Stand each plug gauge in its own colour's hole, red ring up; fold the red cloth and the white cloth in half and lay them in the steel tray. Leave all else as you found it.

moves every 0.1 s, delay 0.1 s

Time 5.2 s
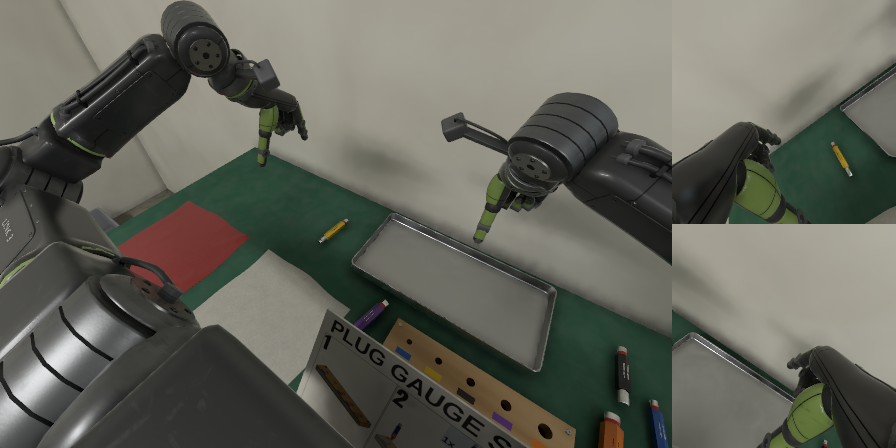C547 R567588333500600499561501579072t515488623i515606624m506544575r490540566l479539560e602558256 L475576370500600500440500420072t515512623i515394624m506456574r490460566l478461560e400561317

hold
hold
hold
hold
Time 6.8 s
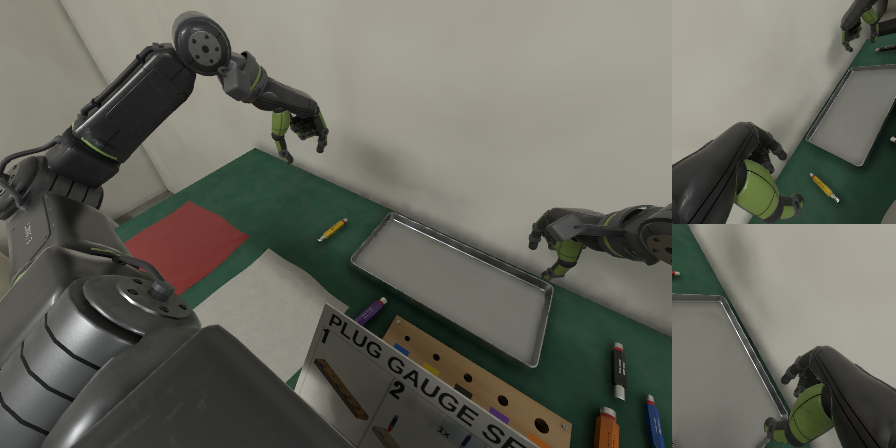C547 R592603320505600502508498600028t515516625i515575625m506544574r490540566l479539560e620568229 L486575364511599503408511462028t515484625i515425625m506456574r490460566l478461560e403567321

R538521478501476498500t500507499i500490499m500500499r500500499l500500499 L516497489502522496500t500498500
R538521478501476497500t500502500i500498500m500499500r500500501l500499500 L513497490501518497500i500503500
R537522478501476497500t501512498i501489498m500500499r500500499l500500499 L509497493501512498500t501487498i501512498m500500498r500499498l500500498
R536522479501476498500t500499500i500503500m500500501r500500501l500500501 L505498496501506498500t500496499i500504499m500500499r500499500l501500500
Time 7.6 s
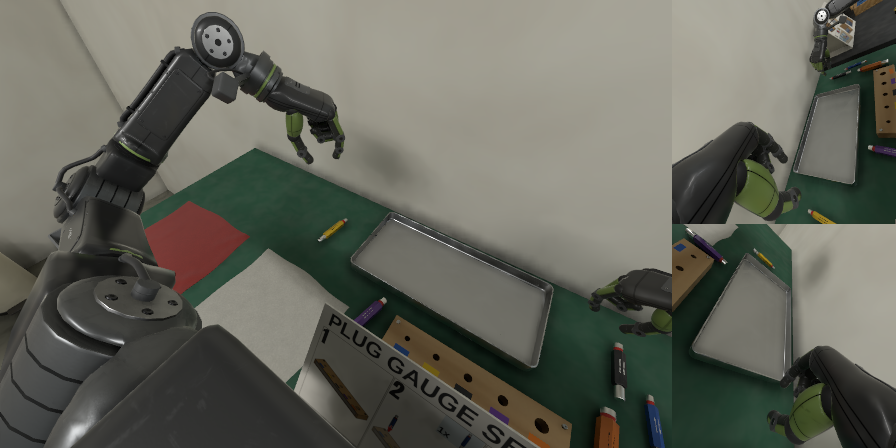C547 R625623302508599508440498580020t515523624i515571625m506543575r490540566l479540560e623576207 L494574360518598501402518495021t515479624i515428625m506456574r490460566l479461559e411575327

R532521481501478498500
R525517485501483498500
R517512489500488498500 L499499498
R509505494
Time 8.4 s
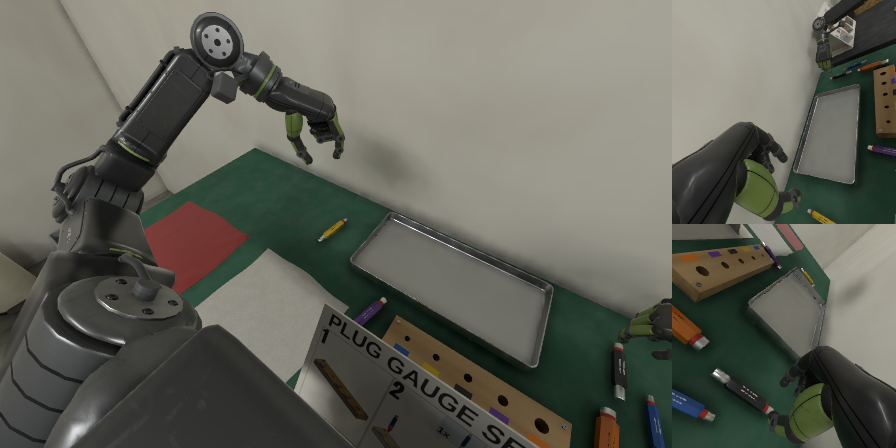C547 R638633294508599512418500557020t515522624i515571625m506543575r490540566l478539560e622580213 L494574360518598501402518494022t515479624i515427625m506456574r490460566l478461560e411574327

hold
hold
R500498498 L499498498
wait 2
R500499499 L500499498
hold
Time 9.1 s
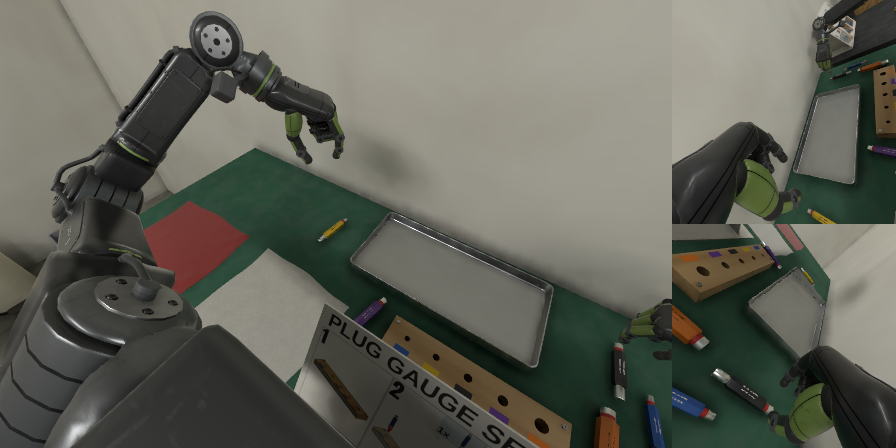C547 R639633294508599511418500557020t515522624i515571625m506543575r490540566l478539560e622580212 L494574360518598501402518494022t515479624i515427625m506456574r490460566l478461560e411574327

R499499499
R497499498
R496499497
hold
hold
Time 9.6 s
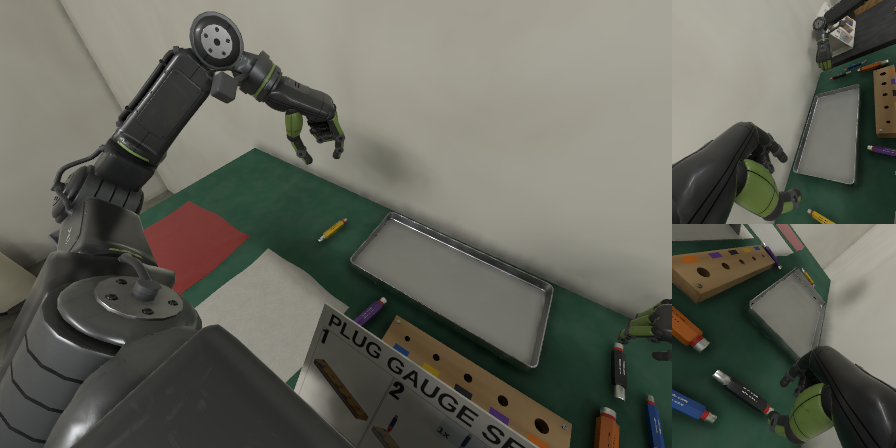C547 R638633293508599511418500557020t515522624i515571625m506543575r490540566l478539560e622580211 L494574360518598501402518494022t515479624i515427625m506456574r490460566l478461560e411574327

hold
R499511499e499501502
R499522499
R500524499
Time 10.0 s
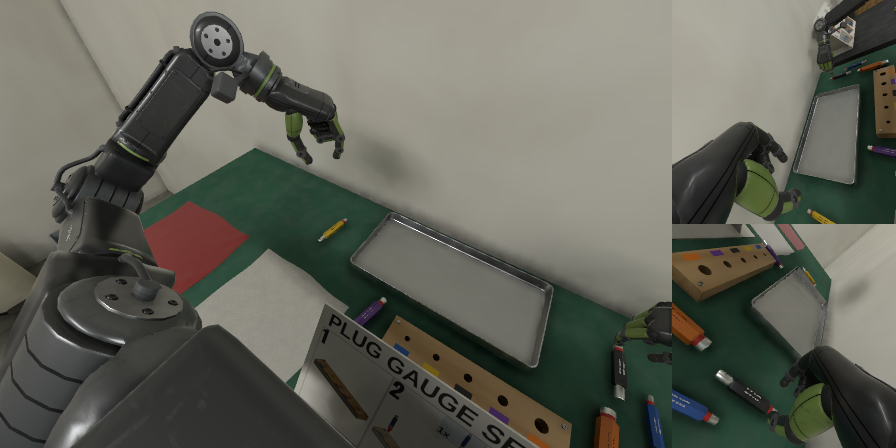C547 R638636293508599511418500557020t515522624i515571625m506543575r490540566l478539560e622580212 L494574360518598501402518494022t515479624i515427625m506456574r490460566l478461560e411574327

R500521499
R500517499
R499513499
R499507499
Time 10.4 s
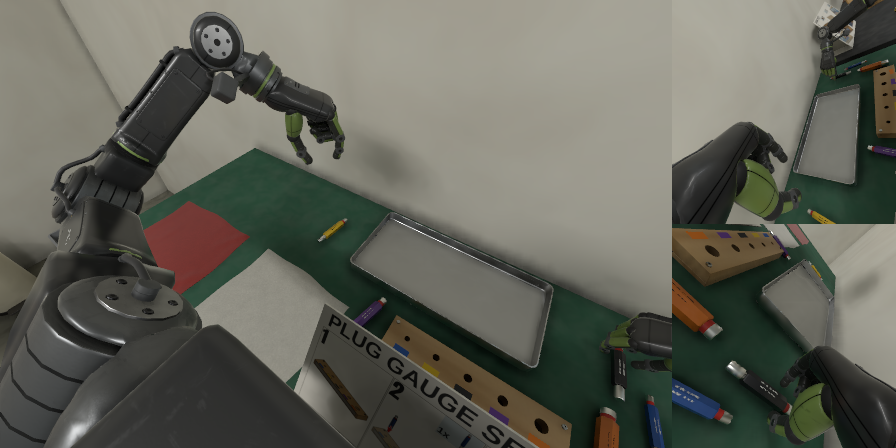C547 R638645293508599511418500557020t515522624i515571625m506543575r490540566l478539560e620584213 L494574360518598501402518494022t515479624i515427625m506456574r490460566l478461560e411574327

hold
hold
R500500499
R500502499
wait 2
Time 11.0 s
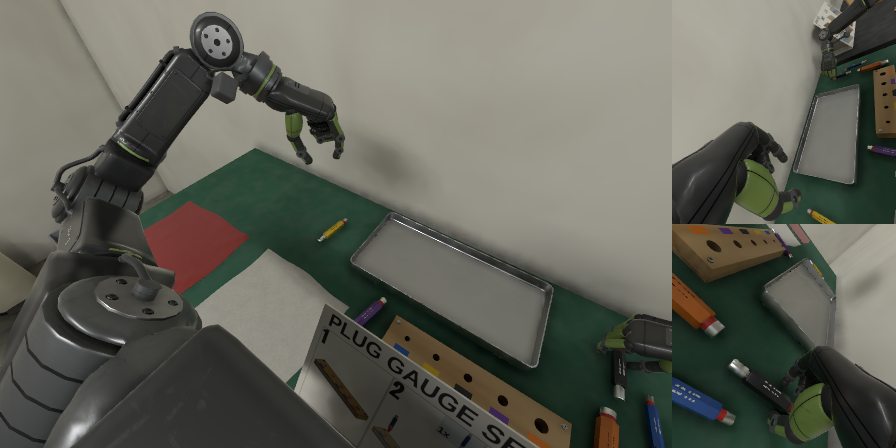C547 R638647293508599512418500557020t515522624i515571625m506543575r490540566l478539560e620585214 L494574360518598501402518494022t515479624i515427625m506456574r490460566l478461560e411574327

hold
R500500499t500504500i500496500
R500499498
Rt500504500i500495500
Rt500503500i500495500
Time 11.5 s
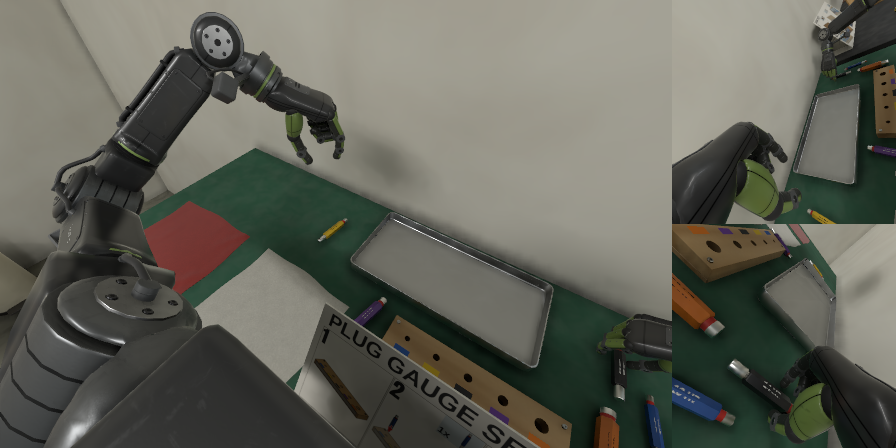C547 R638647293508599512418500557017t515525624i515569625m506543575r490540566l478539560e620585214 L494574360518598501402518494022t515479624i515427625m506456574r490460566l478461560e411574327

R500499499t500503500i500495500
Rt500503501i500494500
R500499499t500503501i501494500
Rt500499500i501494500
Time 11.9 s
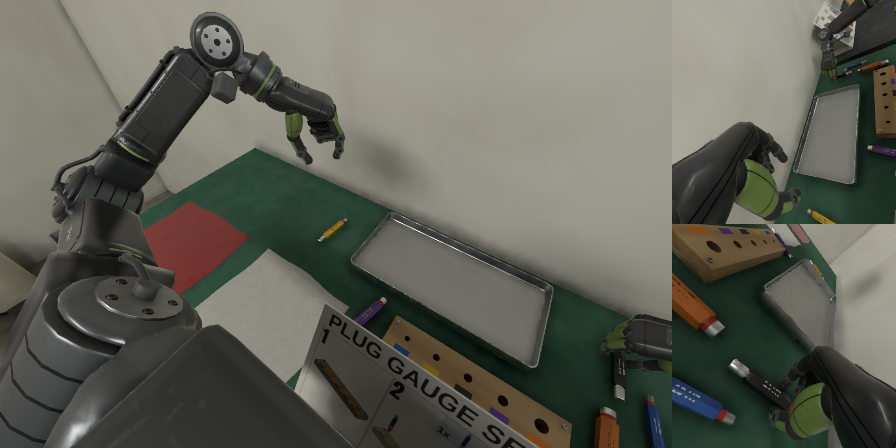C547 R638647293508599511418500557011t515528624i515565626m506543575r490540566l478539560e620585214 L494574360518598501402518494022t515479624i515427625m506456574r490460566l478461560e411574327

Ri501493500
Rt500506499i500495499m500500499r500500499
R500498498t501511498i501492497m500500497r500500498l501501498
R500490497499500501500t500513497i501491496r500500497
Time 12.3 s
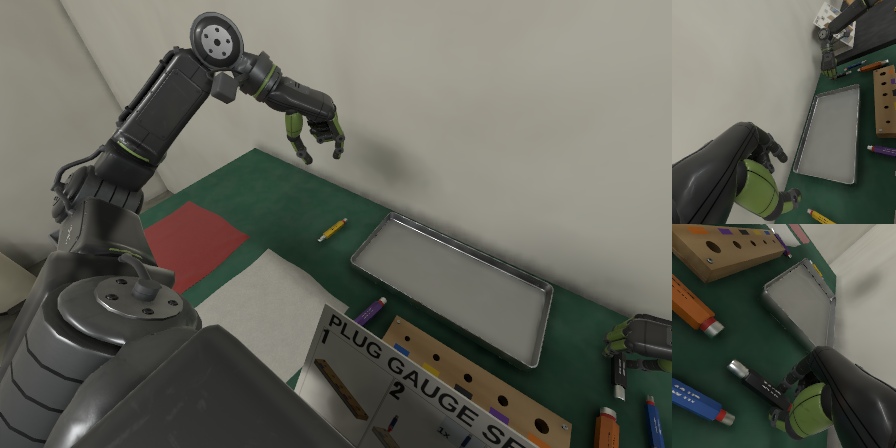C547 R638646293508599512418500557010t515527625i516560627m506543575r490540566l478539560e620585214 L494574360518598501402518494022t515479624i515427625m506456574r490460566l478461560e411574327

R498481497498500502500t500510498i501492497m500500497r500500497l501501497
R496477495497500502500t500508498m500500497r500500497
R495477494497500501500i501493498m500500497r500500497l500500498
R495478492497500502500t501507498m500500497r500500497l500500498
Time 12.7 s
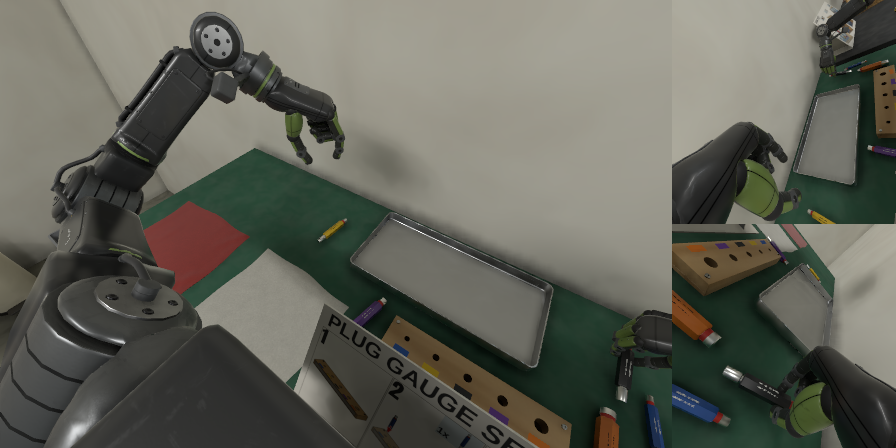C547 R637640292506599509418500557008t515530625i515561626m506544571r490540563l479540557e621582213 L494574360518598501402518494022t515479624i515427625m506456574r490460566l478461560e411574327

R494479490498500502500i501494498m500500497r500500497l500500498
R493481489498500502500m500500497r500501498l500501498
R493483488497500502500m500500497e504490492
R495489492r499501499
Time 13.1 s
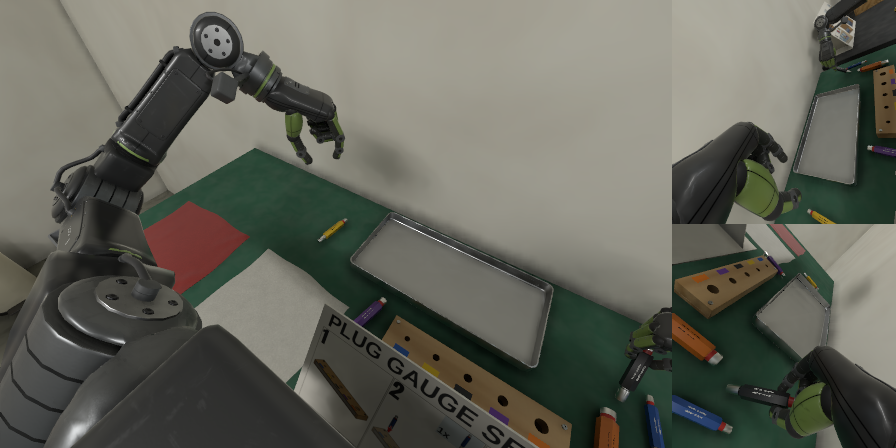C547 R634632288503600505418500557008t515529624i515561626m507544567r491540559l479540554e622579208 L494574360518598501402518494022t515479624i515427625m506456574r490460566l478461560e411574327

Rt501506499r499501499
hold
Rm500500501
R499497499500499500500t501509498i501492498
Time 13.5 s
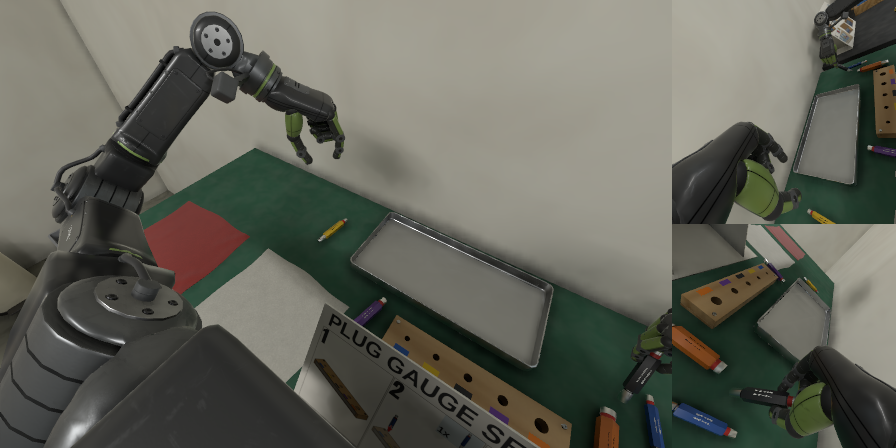C547 R633629286502600503418500557008t515529625i516561625m507544565r490542558l479541553e623577207 L494574360518598501402518494022t515479624i515427625m506456574r490460566l478461560e411574327

R493484498502496500500t501515495i502486495
R486471498504492499500t502521493i504480492m500501499l500500499
R477471498505489498500m500501498r500501498
R469477499506487499500i503480492m500501498l500501498
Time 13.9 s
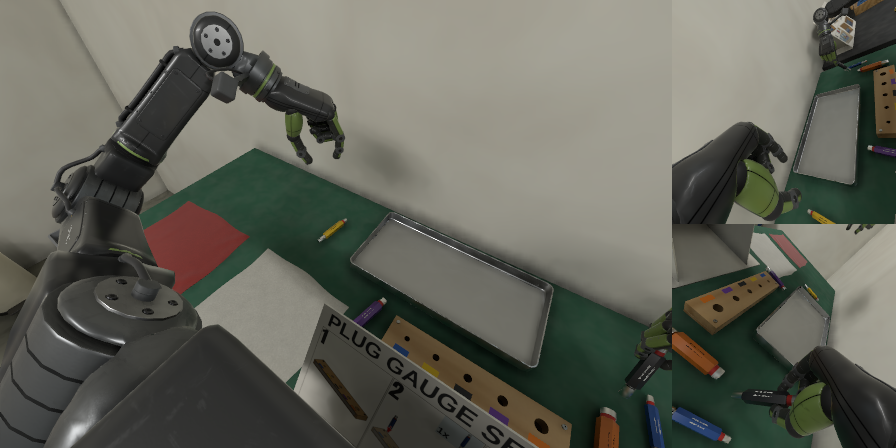C547 R630623286503600506414499552007t515530624i516560625m507544566r490542558l478541553e623575205 L494574360518598501402518494022t515479624i515427625m506456574r490460566l478461560e411574327

R462486499505485500500m500500498
R455492500505483500500r500501499
R451496500506482499500e499503502
R450497500506482499500e499503505
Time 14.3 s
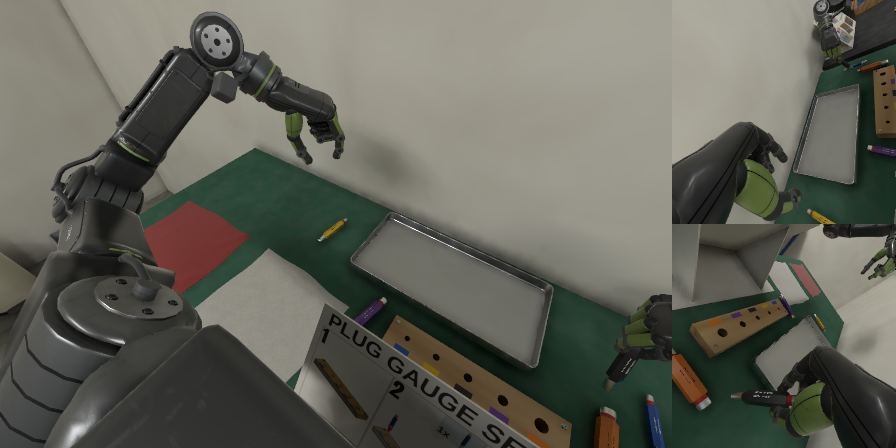C547 R616617287502599514406497534007t514530624i516560625m507545564r490543557l478542551e624576203 L494574360518598501402518494022t515479624i515427625m506456574r490460566l478461560e411574327

R450498500505482500500e499503508
R451498500505482500500e498506512
R454498500505483500500e497507514
R457499500505484500500
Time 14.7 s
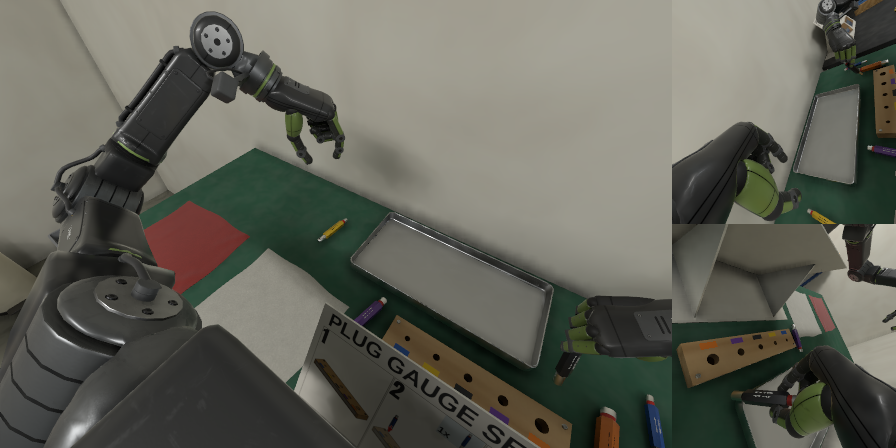C547 R592616288498597523400497503007t514530624i516560625m507545563r490543556l478542551e623577206 L494573360518598501402518494022t515479624i515427625m506456574r490460566l478461560e411574327

R461501499504486500500
R464502499504488500500
R468502499504490501500
R471503499503492501500
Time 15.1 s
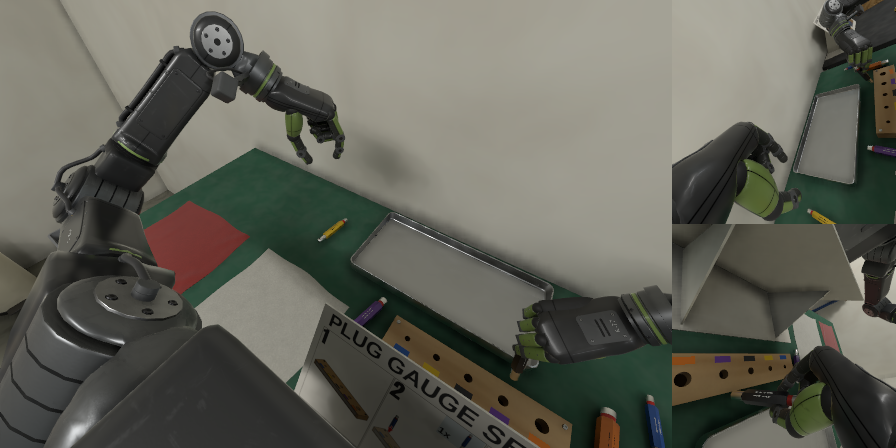C547 R574616289493595529402499481007t514530624i516560625m507545563r490543556l478542551e622580213 L494574360518598501402518494022t515479624i515427625m506456574r490460566l478461560e411574327

R473504499502493501500
R476505499502494501500
R486502499
hold
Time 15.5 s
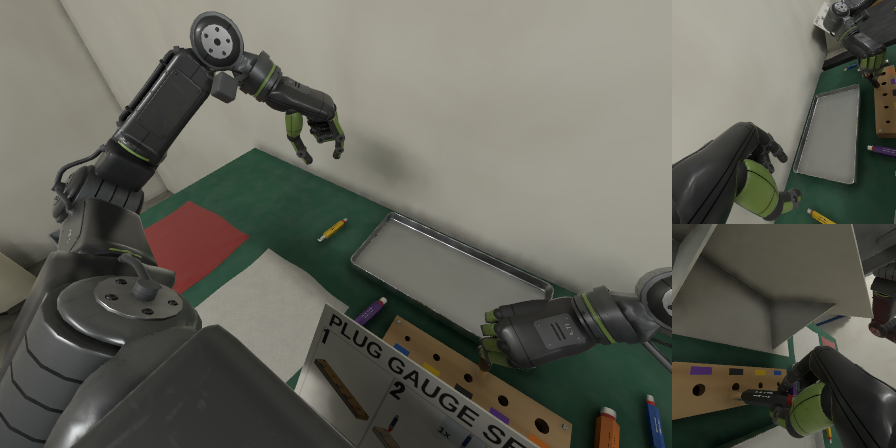C547 R561619289489594531405498470007t514530624i516560625m507545563r490543556l478542551e619584218 L494574360518598501402518494022t515479624i515427625m506456574r490460566l478461560e411574327

hold
R501499498
Rt503521493i503481493
hold
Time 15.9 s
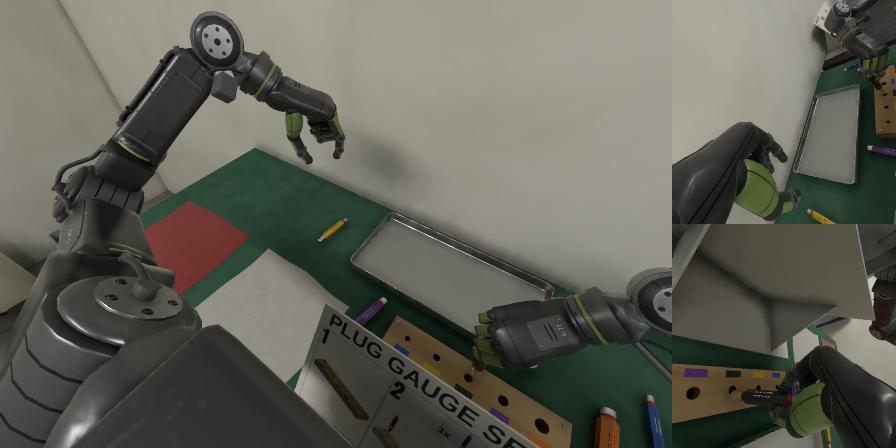C547 R560619289488594532405498470007t515530624i516560625m507545563r490543556l478542551e619584218 L494574360518598501402518494022t515479624i515427625m506456574r490460566l478461560e411574327

R498501499498500499500
R496505500495500499500
R495507501494500499500
R495507502495500499500
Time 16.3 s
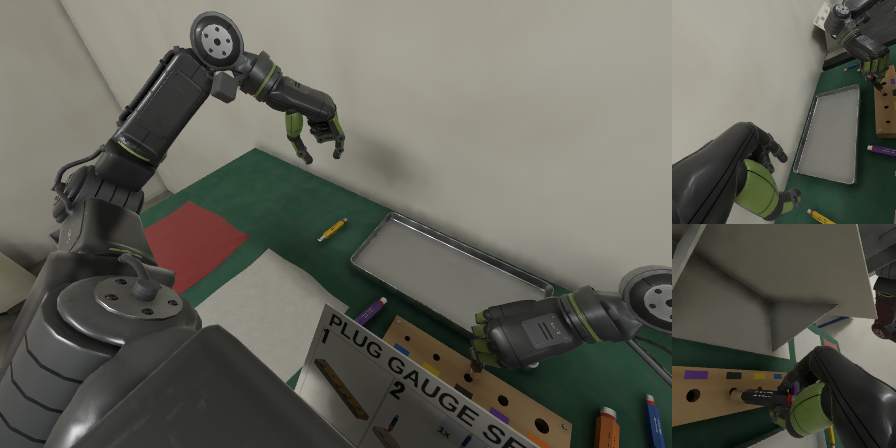C547 R560620289489595528405498470007t515531624i515560625m507545563r490543556l478542551e619584220 L494574360518598501402518494022t515479624i515427625m506456574r490460566l478461560e411574327

R496505501497500499500
R499502501
R500500501
R500500500
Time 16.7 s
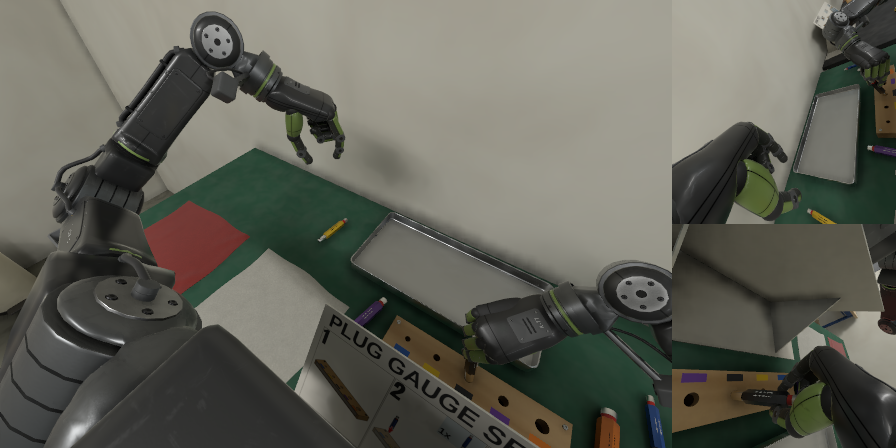C547 R558623290490597523405497470007t515531624i515560625m507545563r490543556l478542551e617585224 L494574360518598501402518494022t515479624i515427625m506456574r490460566l478461560e411574327

R500500498503500501500
R501500494507500502500e504500486
R503499490510500503500
R504498487512500504500
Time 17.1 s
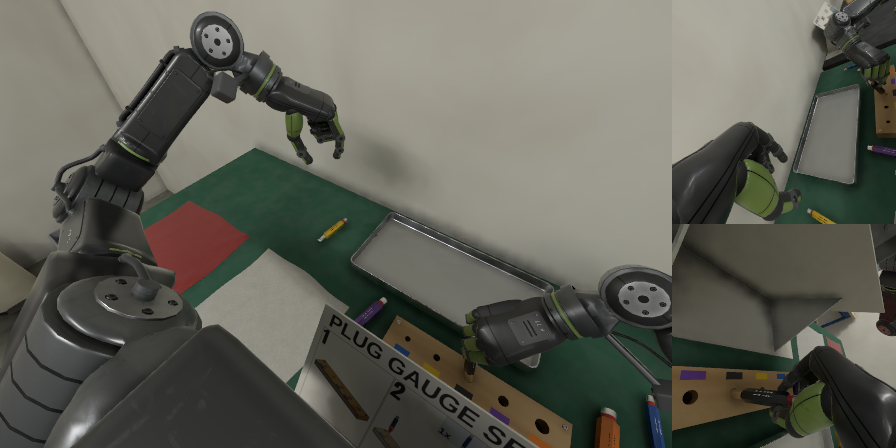C547 R558623290489596526405497470007t515531624i515560625m507545563r490543556l478542551e618585221 L494574360518598501402518494022t515479624i515427625m506456574r490460566l478461560e411574327

R505499486514500505500
R505500486514500505500
R503501488511500504500
R502502492508500503500
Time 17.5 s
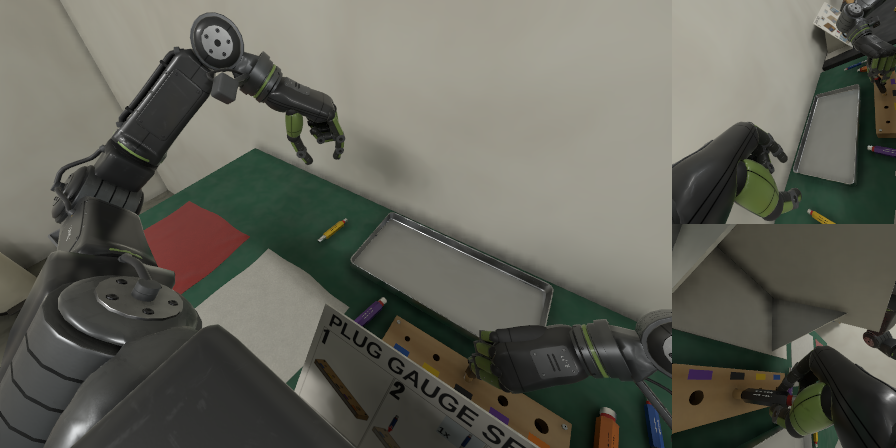C547 R560623285483587546405497469007t515531624i515560625m507545563r490543556l478542551e620588207 L494574360518598501402518494022t515479624i515427625m506456574r490460566l478461560e411574327

R502502495505500502500
R501501497
hold
hold
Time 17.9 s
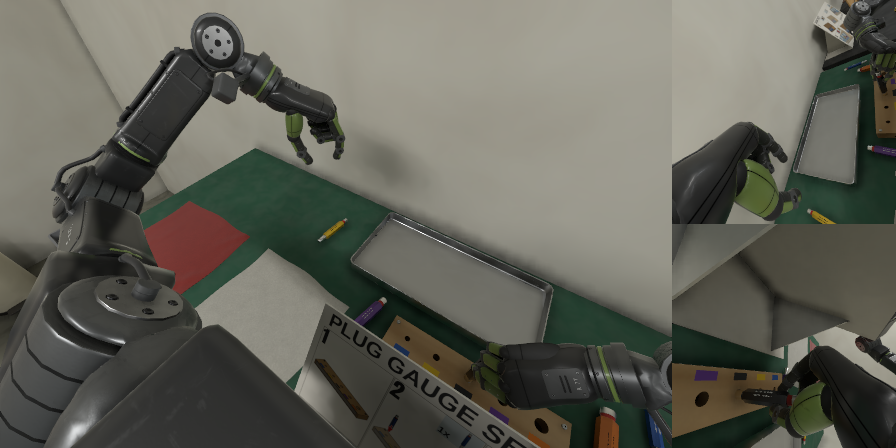C547 R560624284480583553405497469007t515531624i515560625m507545563r490543556l478542551e620589200 L494574360518598501402518494022t515479624i515427625m506456574r490460566l478461560e411575327

hold
R500504498
R501509498
R501506498
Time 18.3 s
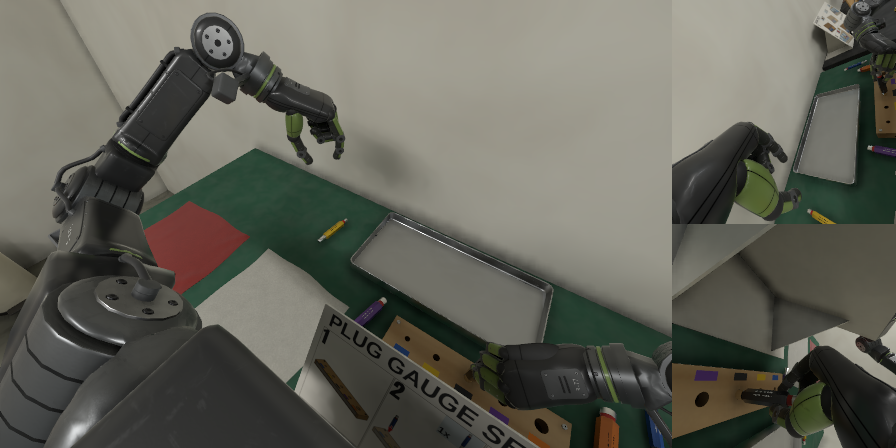C547 R560625284480583553405497469007t515531624i515560625m507545563r490543556l478542551e620589200 L494574360518598501402518494022t515479624i515427625m506456574r490460566l478461560e411575327

hold
hold
Rt501511497i502490497
Rt501500500i500499500
R500497499t500498500i500502500
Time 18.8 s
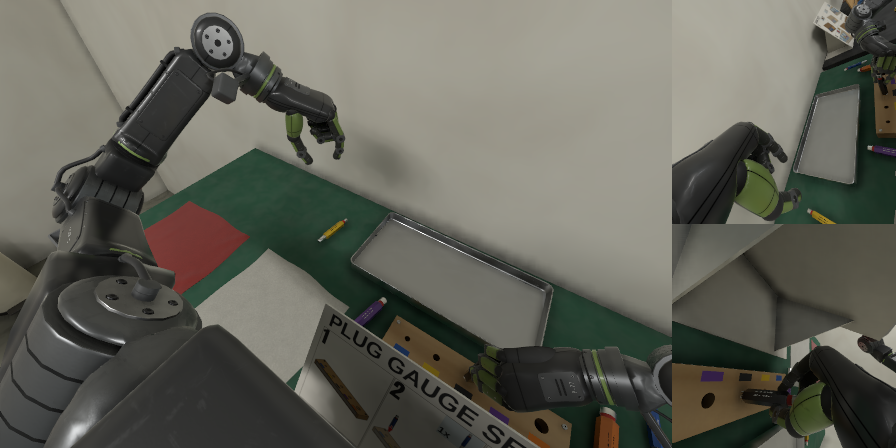C547 R560627283480583553405497469007t515530624i516561626m507545563r490543556l478542551e619590200 L494574360518598501402518494022t515479624i515427625m506456574r490460566l478461560e411575327

R500493498t500496500i499504500
R501483497t500490500i500511500m500500502r500499502l500499501
R503475496t500488500i500514500m500499505r500500504l501498505
R508475494498503500500t500493500i500510500m500499504r500499504l500499503
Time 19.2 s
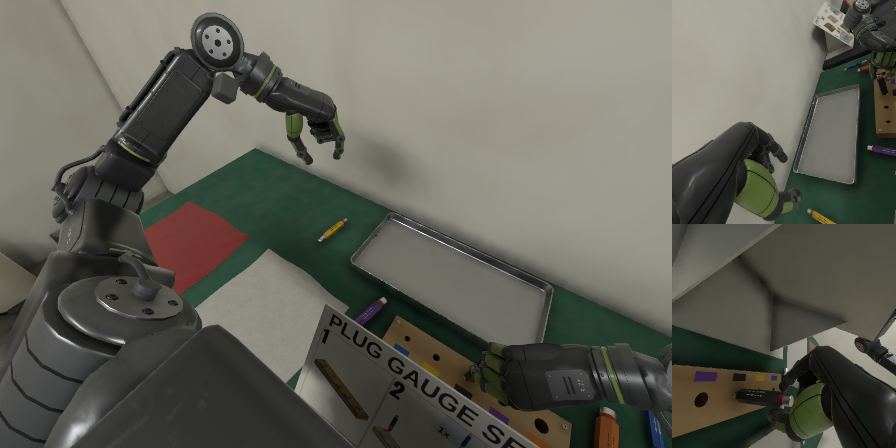C547 R561622283480583553405497469019t515523625i515569626m507545564r490543557l478541552e620588200 L494574360518598501402518494022t515479624i515427625m506456574r490460566l478461560e411574327

R515480492495507501500i500504500m500499507r500499503l501498503
R525489490492513501500m499500506r500497504l501498503
R533498489489517501500m499500505r500498504
R538503489487519502500m500500503r500499504l500500502e503485479
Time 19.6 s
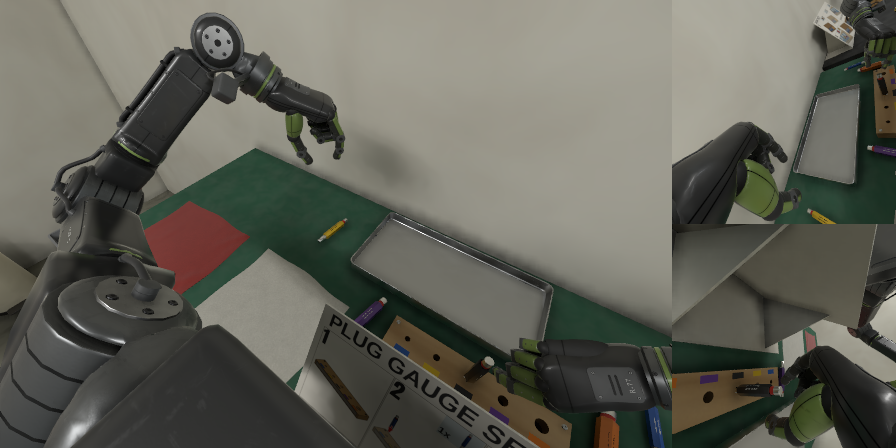C547 R570615279487587547401494484026t515518624i515576626m506543572r490540563l479538557e622583195 L494574360518598501402518494022t515479624i515427625m506456574r490460566l478461560e411575327

R540504489486521502500l500500501
R540505490487521501500l500500501
R539507490487520501500l500500501
R539510490487520502500l500501501
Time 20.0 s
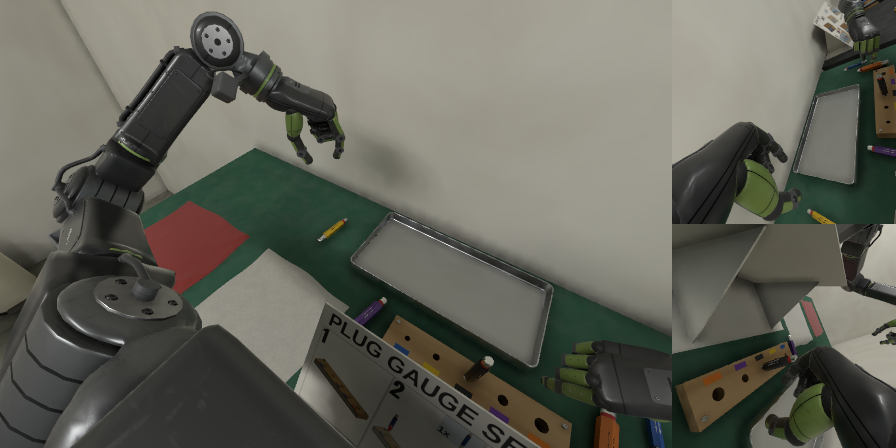C547 R587618275497595531402491517026t515518624i515576626m506543574r490540565l479538558e622577186 L494574360518598501402518494022t515479624i515427625m506456574r490460566l478461560e411574327

R538512490487520502500
R537516490488519501500
R536519491488518501500
R535522491488517501500
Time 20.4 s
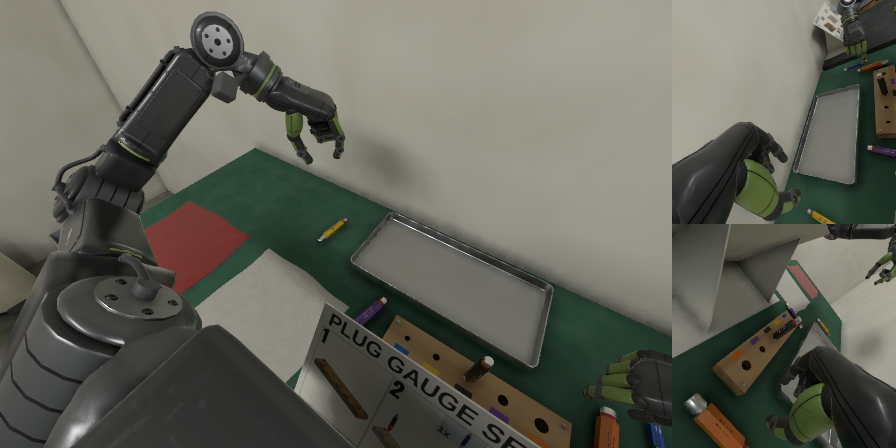C547 R604624270500599512412494546026t515518624i515576626m506543574r490540566l478539559e622575182 L494574360518598501402518494022t515479624i515427625m506456574r490460566l478461560e411574327

R531523492490515500500
R518515495494509500500
hold
R500499499500501499500
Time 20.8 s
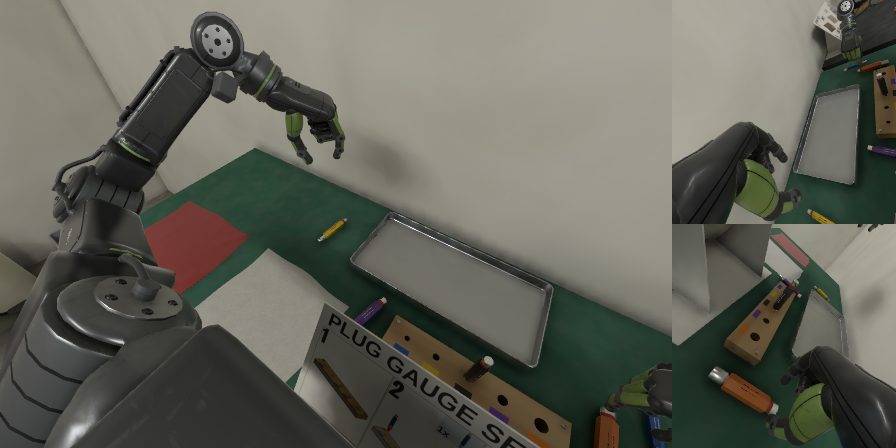C547 R615632267500600500421500562026t515518624i515576626m506543574r490540566l478539559e621576182 L494574360518598501402518494022t515479624i515427625m506456574r490460566l478461560e411574327

hold
hold
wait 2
R499499500
hold
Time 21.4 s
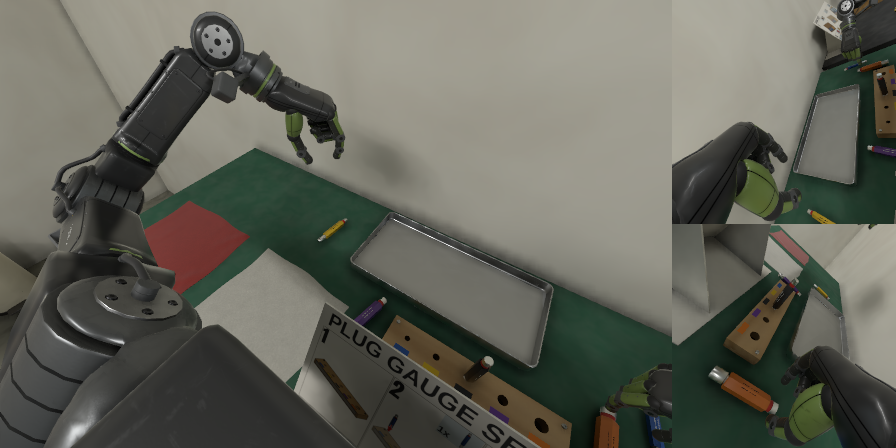C547 R615632267500600500422501562026t515518624i515576626m506543574r490540566l478539559e621576182 L494574360518598501402518494022t515479624i515427625m506456574r490460566l478461560e411574327

hold
hold
R496510498
R494522498e499504501
R495525498
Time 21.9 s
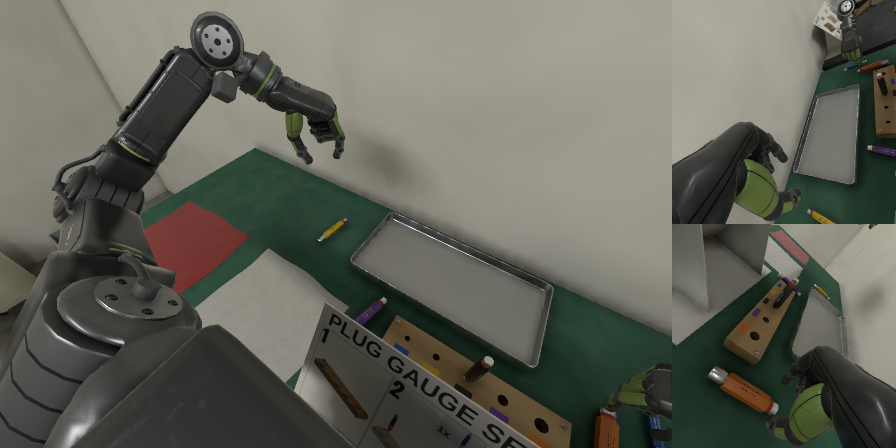C547 R614634267500600500422501562026t515518624i515576626m506543574r490540566l478539559e621577182 L494574360518598501402518494022t515479624i515427625m506456574r490460566l478461560e411574327

R497521498501500501500
R498518498
R498514498
R499507499
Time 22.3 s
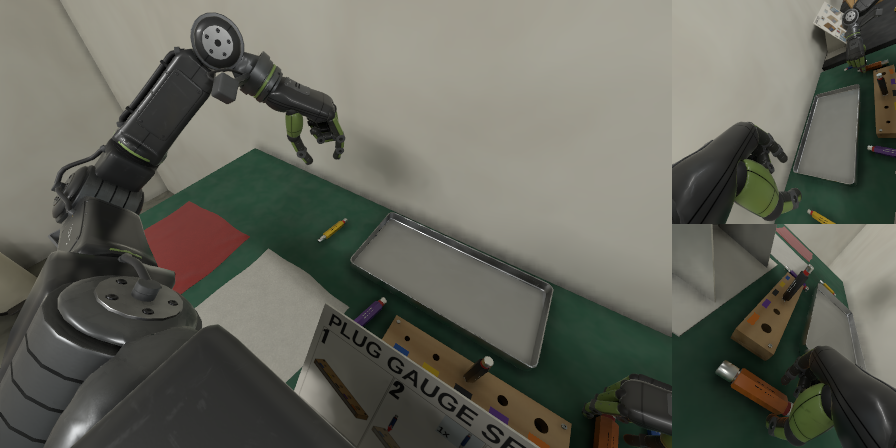C547 R613644266499600500422499562026t515518624i515576626m506543574r490540566l478539559e621580183 L494574360518598501402518494022t515479624i515427625m506456574r490460566l478461560e411575327

hold
R500499499
hold
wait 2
R499497499t500505500i500494500
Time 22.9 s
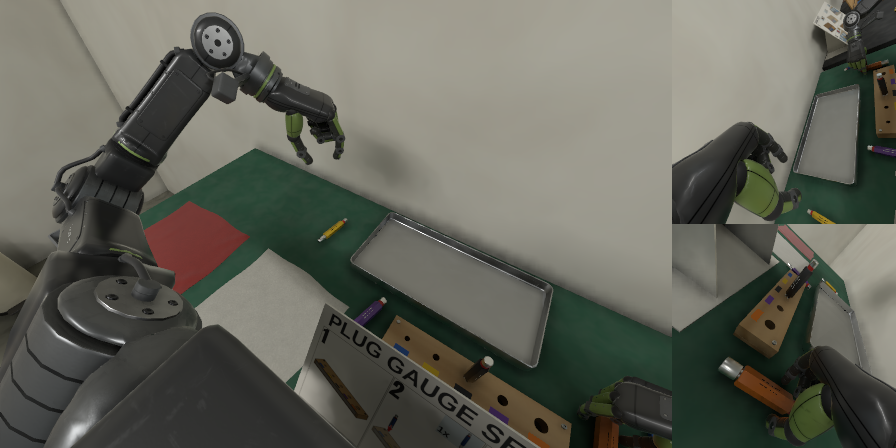C547 R613646266499600500422499562026t515518624i515576626m506543574r490540566l478539559e620580183 L494574360518598501402518494022t515479624i515427625m506456574r490460566l478461560e411574327

R499494499
Rt500505500i500493500
Rt500504500i500493500
Rt500504500i500493500
